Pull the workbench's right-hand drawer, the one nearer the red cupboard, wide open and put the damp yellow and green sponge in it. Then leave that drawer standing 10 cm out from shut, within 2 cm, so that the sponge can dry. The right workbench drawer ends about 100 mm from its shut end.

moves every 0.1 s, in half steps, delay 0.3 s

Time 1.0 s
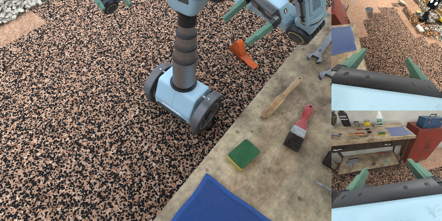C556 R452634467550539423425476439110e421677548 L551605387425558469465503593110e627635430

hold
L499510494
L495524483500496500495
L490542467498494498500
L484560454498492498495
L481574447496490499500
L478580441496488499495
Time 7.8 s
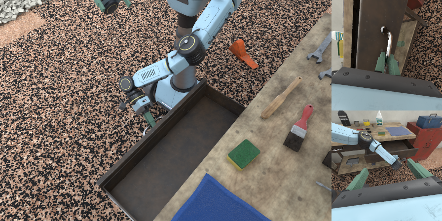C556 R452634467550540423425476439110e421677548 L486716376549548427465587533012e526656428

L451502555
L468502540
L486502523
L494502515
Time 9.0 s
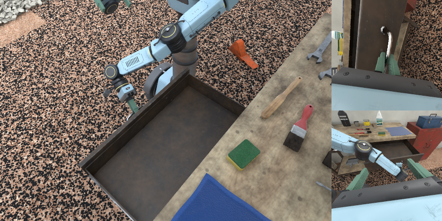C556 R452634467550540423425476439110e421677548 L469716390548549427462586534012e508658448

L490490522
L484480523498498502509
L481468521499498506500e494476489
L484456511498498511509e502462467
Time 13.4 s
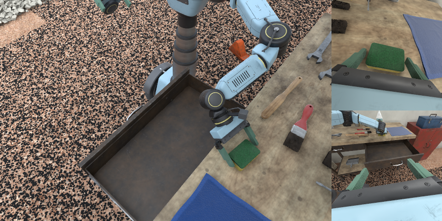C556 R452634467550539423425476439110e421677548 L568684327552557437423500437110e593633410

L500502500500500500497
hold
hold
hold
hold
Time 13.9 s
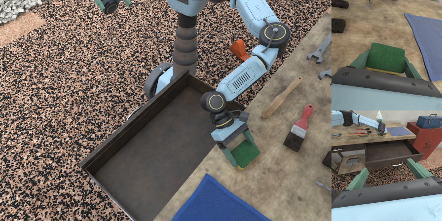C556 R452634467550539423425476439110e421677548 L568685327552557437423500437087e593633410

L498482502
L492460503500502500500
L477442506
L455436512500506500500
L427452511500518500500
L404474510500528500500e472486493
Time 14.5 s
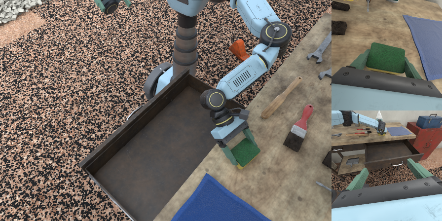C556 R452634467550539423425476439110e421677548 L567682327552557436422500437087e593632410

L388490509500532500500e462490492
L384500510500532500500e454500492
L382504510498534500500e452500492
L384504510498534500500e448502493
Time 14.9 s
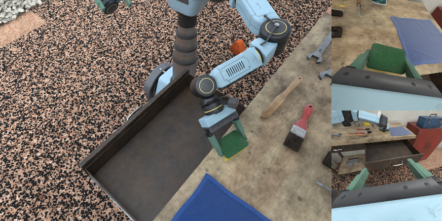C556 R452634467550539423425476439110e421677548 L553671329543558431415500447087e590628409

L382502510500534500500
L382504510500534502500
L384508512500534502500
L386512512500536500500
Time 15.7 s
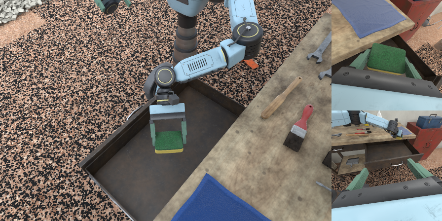C556 R452634467550539423425475439110e421677548 L501673333504557418400500496087e567630407

L447582509500538500500e487532508
L459594507500538502500e489542508
L476606504500536502500e493550509
L488606502498532502500e494552513
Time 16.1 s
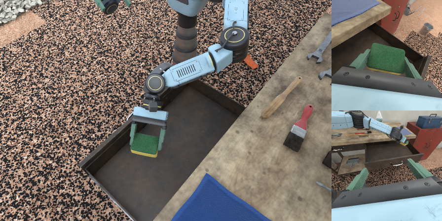C556 R452634467550539423425476439110e421677548 L482684335481558421403501524087e559635408

L494596503500528500500
L499580504500522500500
L500562502
L502548500500504500500
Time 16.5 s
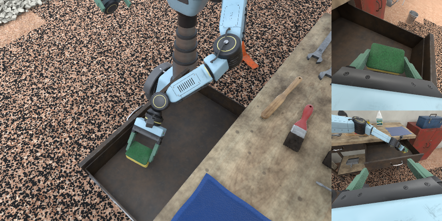C556 R452634467550539423425476439110e421677548 L475708336458557430414500552087e556647411

L500536500
L502530500
L500516500
hold
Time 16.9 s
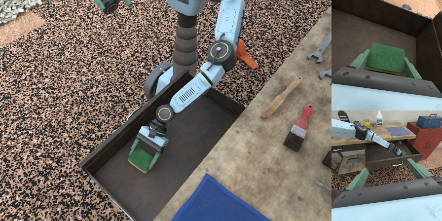C556 R452634467550539423425476439110e421677549 L475719336452557433419500558087e553653414

hold
hold
L500500500500500500523
L500496500
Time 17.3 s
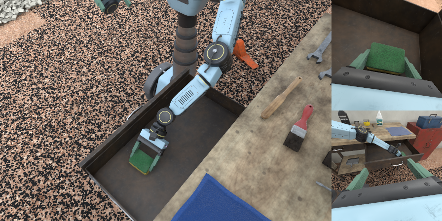C556 R452634467550539423425476439110e421677549 L475723336452557433419501558087e551656415

L503482504
L505464507
L508442511e545458476
L509422517500500500495e548444471
L507410527499502494500
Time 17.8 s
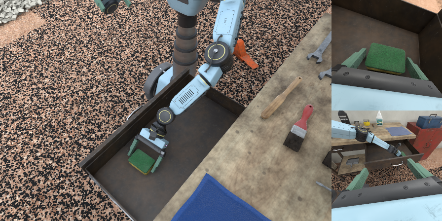C556 R452634467550539423425476439110e421677548 L475722336452557433419501558110e552655415

L502406536496504490490
L494408548493506485500
L489416557490508479487
L486428569489510473500e501444494
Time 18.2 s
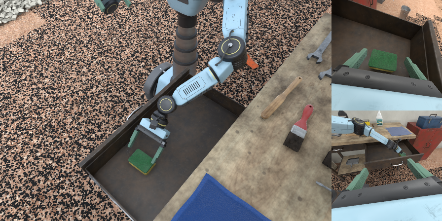C556 R452634467550539423425476439110e421677548 L476706340453558433419502559105e562644409

L483442578489508471489e483450497
L482464584489504469500e470464501
L484486584490500467490e452476504
L486508582490496467500e435488509
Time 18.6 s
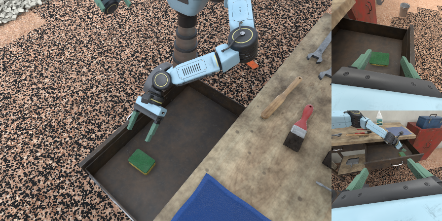C556 R452634467550539423425476439110e421677548 L474686355459560431424520562076e566630407

L488526581490492467491
L488538581490490467500
L490552581490490467492
L489562579491490469500
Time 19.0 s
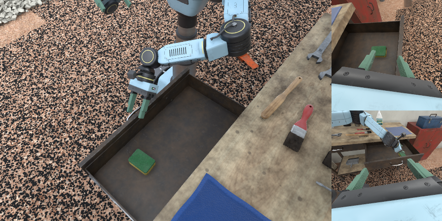C556 R452634467550539423425476439110e421677548 L471684371472563427430539560061e557627408

L489568575493492471492
L491566564494492475500
L492562550494494479500
L496558521495496485500
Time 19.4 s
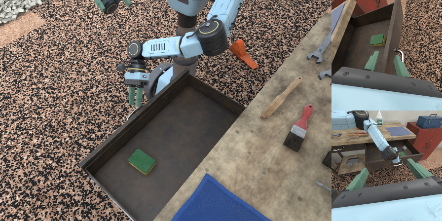C556 R452634467550539423425476439110e421677548 L468694388493561421438559552044e538632414

L498554490
L501544469500498498500
L504534463
L503522469
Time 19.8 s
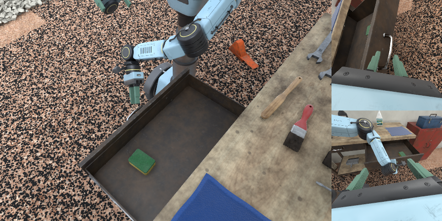C556 R452634467550539423425476439110e421677548 L466708398507558419446571546036e525642423

L502516477500502500464
L502510486
hold
L500500498
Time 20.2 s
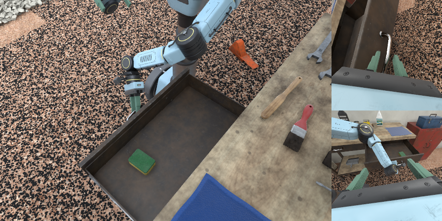C556 R452634467550539423425476439110e421677548 L467716392508558419447571545036e525646424

hold
hold
L507498491
L519498480
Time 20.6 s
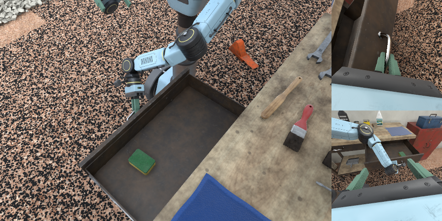C556 R452634467550539423425476439110e421677548 L467717390507558419448572546012e526647424

L538498463
L558498447
L570498437
L576498432
L576498432
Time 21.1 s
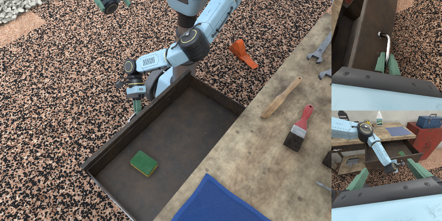C556 R452634467550539423425476439110e421677548 L470717387506558419448571548012e529646421

L576498432
L576498432
L576498432
L578500432
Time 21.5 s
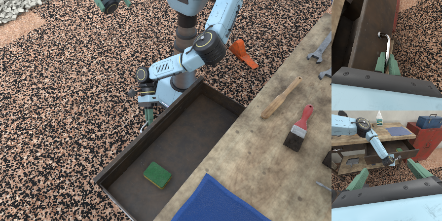C556 R452634467550539423425476439110e421677548 L484717375506558419449571548012e543643414

L578500432
L578500432
L576500434
L574500436
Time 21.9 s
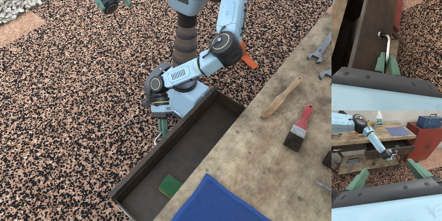C556 R452634467550539423425476439110e421677548 L500717362506558419449571548012e556641409

L569500441
L557500452
L541500467498496502500
L525500479
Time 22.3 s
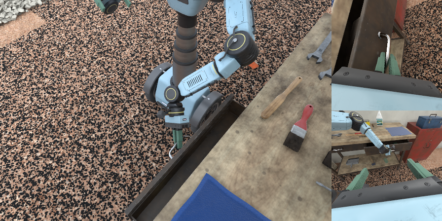C556 R452634467550539423425476439110e421677548 L515717349506558419449571548012e568639408

L513500492
hold
hold
L506500497498496500524
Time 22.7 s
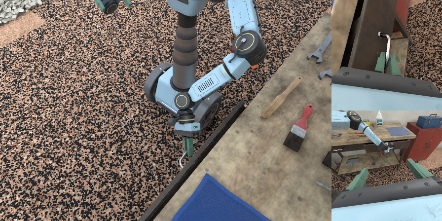C556 R452634467550539423425476439110e421677548 L523717341506559419449571548012e574639408

hold
hold
hold
L497494509
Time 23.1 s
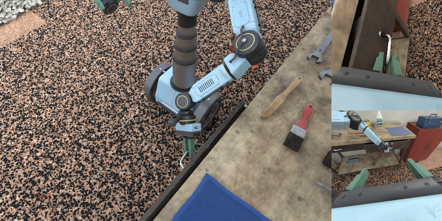C556 R452634467550539423425476439110e421677548 L524717341507558419448572547026e574639408

L497486521
L496474533
L494464548
L488454561500500500517
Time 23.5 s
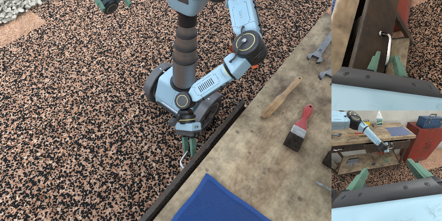C556 R452634467550539423425476439110e421677548 L524716342507558419448572546036e574639408

L481446568e512472498
L477448565500500500526e502474498
L479456556e498480498
L483466544e496486499
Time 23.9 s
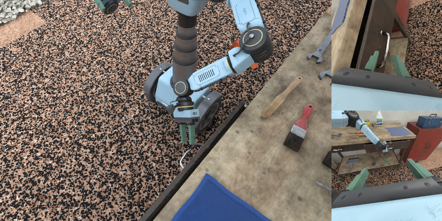C556 R452634467550539423425476439110e421677548 L522708354507558419447571546051e578635407

L487476529e494490499
L493486517e496490499
hold
hold
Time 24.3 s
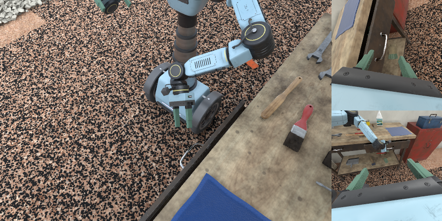C556 R452634467550539423425476439110e421676549 L517699365507558419447571546070e578630407

hold
hold
hold
hold
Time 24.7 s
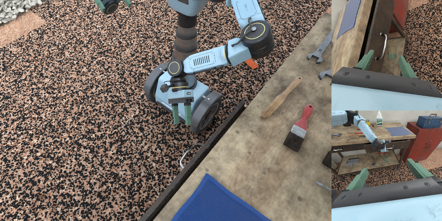C556 R452634467550539423425476439110e421677548 L517698366507558419447571546070e578629407

hold
hold
hold
hold
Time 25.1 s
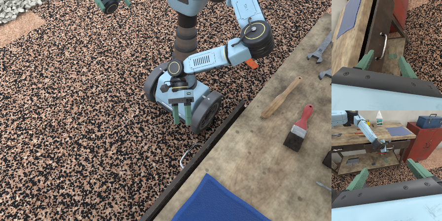C556 R452634467550539423425476439110e421677548 L517698366507558419447571546070e578629407

hold
hold
hold
hold
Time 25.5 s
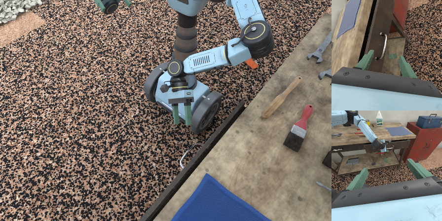C556 R452634467550539423425476439110e421677548 L517698366507558419447571546070e578629407

done
